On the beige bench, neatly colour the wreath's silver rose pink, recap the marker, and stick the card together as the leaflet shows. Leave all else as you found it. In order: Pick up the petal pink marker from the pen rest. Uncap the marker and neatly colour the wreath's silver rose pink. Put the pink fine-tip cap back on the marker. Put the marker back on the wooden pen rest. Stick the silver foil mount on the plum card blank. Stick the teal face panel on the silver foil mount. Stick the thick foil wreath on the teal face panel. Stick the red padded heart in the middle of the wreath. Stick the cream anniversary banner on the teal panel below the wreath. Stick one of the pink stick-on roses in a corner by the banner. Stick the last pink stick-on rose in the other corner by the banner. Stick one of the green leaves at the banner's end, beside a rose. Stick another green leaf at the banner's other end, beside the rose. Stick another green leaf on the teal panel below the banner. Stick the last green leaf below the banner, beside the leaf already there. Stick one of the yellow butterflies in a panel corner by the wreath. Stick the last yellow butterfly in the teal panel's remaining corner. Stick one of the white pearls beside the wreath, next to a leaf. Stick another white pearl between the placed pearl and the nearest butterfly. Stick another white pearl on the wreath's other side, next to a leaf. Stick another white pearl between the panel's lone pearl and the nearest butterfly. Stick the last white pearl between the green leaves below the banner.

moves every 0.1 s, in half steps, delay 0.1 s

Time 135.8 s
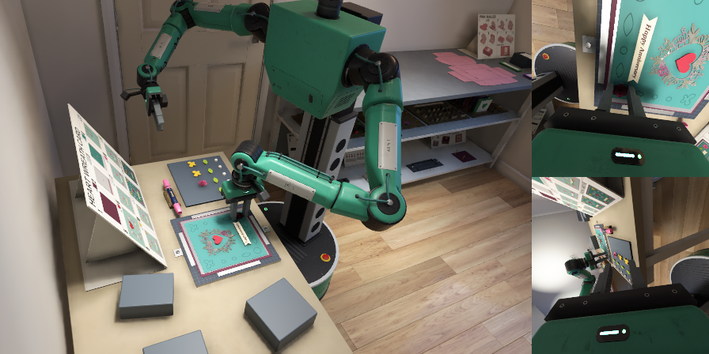C538 R438680534540544419482590540031e437621661 L512699453500600500410500456026e601654428

hold
L503500500
hold
L503490500
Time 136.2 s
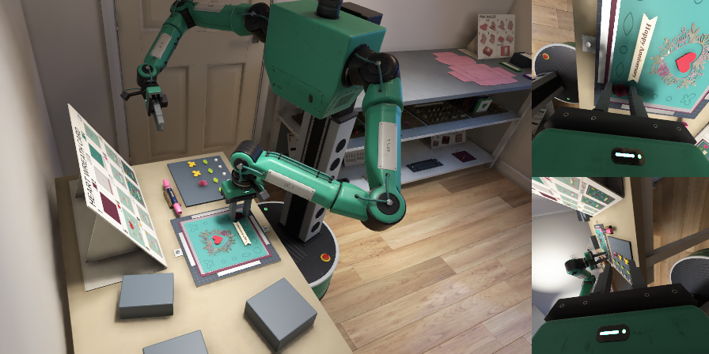C538 R438680534540544419482590540031e437621661 L512699453500600500410500456031e601654428

L503476500
L499474499
L493486496
L486496492
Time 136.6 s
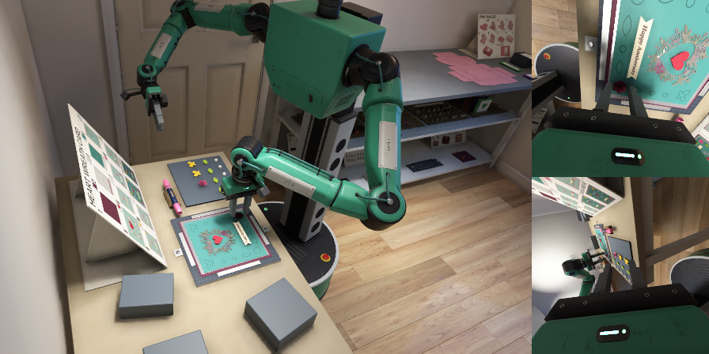C538 R438680534540544419482590540031e437621661 L511695453500600500410500456031e600653428

L480498489
L483500492
L493504496
L499506499
